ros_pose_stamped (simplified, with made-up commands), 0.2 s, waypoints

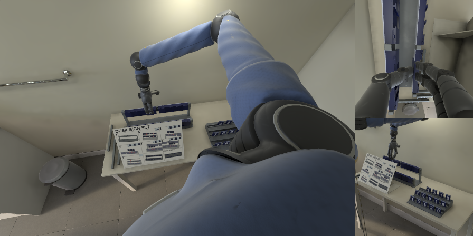R 725 -326 222, -6 5 -100, -86 51 8, 0, tips 0 -10 175, 15 9 177, -15 9 178. Base. Head -41 52. Camera 115 -57 957, 46 -40 -79, -65 -76 0
pose: {position: {x: 0.7255, y: -0.3256, z: 0.2217}, orientation: {x: 0.493, y: -0.869, z: -0.037, w: 0.014}}
gripper: {position: 0.0000}
thumb: {thumb_x: 0.0000, thumb_y: -0.0105, thumb_z: 0.1754}
index: {index_x: 0.0152, index_y: 0.0093, index_z: 0.1775}
middle: {middle_x: -0.0152, middle_y: 0.0091, middle_z: 0.1776}
base: {forward: 0.0000, left: 0.0000, turn_left: 0.000}
head: {pan: -0.713, tilt: 0.905}

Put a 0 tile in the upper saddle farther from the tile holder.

pose: {position: {x: 0.7658, y: -0.2943, z: 0.2217}, orientation: {x: 0.491, y: -0.870, z: -0.031, w: 0.012}}
thumb: {thumb_x: 0.0000, thumb_y: 0.0211, thumb_z: 0.1561}
index: {index_x: 0.0152, index_y: -0.0152, index_z: 0.1647}
middle: {middle_x: -0.0152, middle_y: -0.0154, middle_z: 0.1648}
base: {forward: 0.0000, left: 0.0001, turn_left: 0.000}
head: {pan: -0.710, tilt: 0.905}
